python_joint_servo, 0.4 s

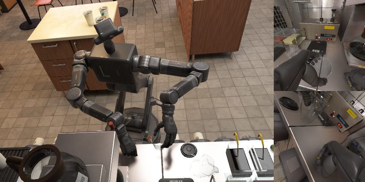R joints 91 -14 -89 60 63 -57 35, 531 246 -3, 0 0 -100, 71 71 0, 0, tips 18 36 106, 19 55 107, 6 44 64, -10 41 58, -22 41 52. L joints -15 88 31 122 -118 59 -89, 494 395 119, 38 -43 -82, -74 -67 0, 65, tips 15 -7 124, 21 -88 125, 4 -85 125, -12 -81 121, -28 -83 109. Torso joints 198. Camera 1057 552 1071, -65 -27 -71, -27 96 -12
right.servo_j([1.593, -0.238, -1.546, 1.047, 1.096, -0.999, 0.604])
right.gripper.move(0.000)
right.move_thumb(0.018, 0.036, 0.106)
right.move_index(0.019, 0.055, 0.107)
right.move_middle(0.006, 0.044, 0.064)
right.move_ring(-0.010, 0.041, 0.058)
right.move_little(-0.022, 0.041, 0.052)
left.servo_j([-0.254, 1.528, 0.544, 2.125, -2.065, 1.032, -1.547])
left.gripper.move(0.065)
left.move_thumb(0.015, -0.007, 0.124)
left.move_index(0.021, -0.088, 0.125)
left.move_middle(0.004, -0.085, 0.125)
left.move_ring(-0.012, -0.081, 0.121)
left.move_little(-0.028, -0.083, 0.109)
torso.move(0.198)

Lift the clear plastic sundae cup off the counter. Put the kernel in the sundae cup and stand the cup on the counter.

right.servo_j([1.634, -0.226, -1.507, 1.074, 1.120, -1.035, 0.591])
right.move_thumb(0.018, 0.038, 0.105)
right.move_index(0.020, 0.053, 0.107)
right.move_ring(-0.010, 0.042, 0.058)
right.move_little(-0.021, 0.040, 0.053)
left.servo_j([-0.254, 1.531, 0.543, 2.125, -2.066, 1.030, -1.543])
left.gripper.move(0.050)
left.move_thumb(0.015, -0.014, 0.124)
left.move_index(0.021, -0.083, 0.125)
left.move_middle(0.004, -0.083, 0.125)
